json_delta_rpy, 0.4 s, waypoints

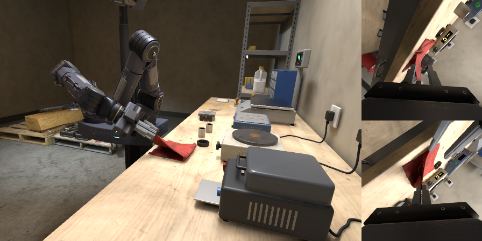R 422 380 83, -37 77 -52, -80 2 60, 2. L 328 340 48, 27 92 -27, -47 38 80, 31. Camera 1036 672 321, -92 -28 -27, -30 95 3

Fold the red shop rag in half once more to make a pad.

{"right": {"position": {"x": -0.5, "y": 0.3, "z": -0.2}, "grip": 0.00}, "left": {"position": {"x": 35.9, "y": 23.8, "z": -8.1}, "rotation": {"roll": 3.5, "pitch": -2.0, "yaw": -0.6}}}
